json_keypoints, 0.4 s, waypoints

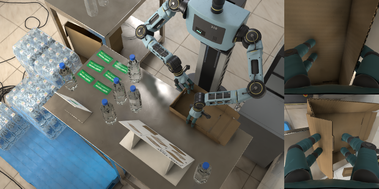R 352 33 108, 2 49 -87, 5 87 49, 44, tips 19 -30 131, 19 30 131, -19 30 131, -19 -30 131. L 463 164 21, 10 0 -99, 99 -3 10, 73, tips 19 47 131, 19 -42 131, -19 -43 131, -19 47 131. Base. Camera 1236 439 1840, -35 -31 -88, -59 81 -5
{"right": {"points": [349.4, -25.6, 212.5, 350.8, 4.8, 92.1, 354.0, 60.5, 123.2], "thumb": [18.8, -30.4, 130.9], "index": [18.6, 29.7, 131.3], "middle": [-18.6, 29.5, 131.4], "ring": [-18.6, -30.2, 130.9]}, "left": {"points": [450.2, 163.8, 140.5, 508.6, 162.3, 25.9, 416.6, 165.5, 16.3], "thumb": [19.0, 46.6, 131.1], "index": [18.6, -42.1, 130.7], "middle": [-18.6, -42.7, 130.5], "ring": [-18.6, 46.6, 131.4]}, "base": [0.0, 0.0, 0.000]}

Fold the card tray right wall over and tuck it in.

{"right": {"points": [355.2, -47.1, 198.3, 359.1, 18.4, 95.0, 361.0, 53.1, 128.3], "thumb": [18.8, -23.8, 129.9], "index": [18.6, 19.4, 129.3], "middle": [-18.6, 18.9, 129.3], "ring": [-18.6, -19.5, 129.0]}, "left": {"points": [446.6, 164.4, 130.0, 510.4, 162.3, 17.5, 414.8, 165.7, 4.7], "thumb": [18.5, 45.4, 131.2], "index": [18.6, -46.3, 131.6], "middle": [-18.6, -43.9, 131.4], "ring": [-18.6, 46.8, 131.4]}}
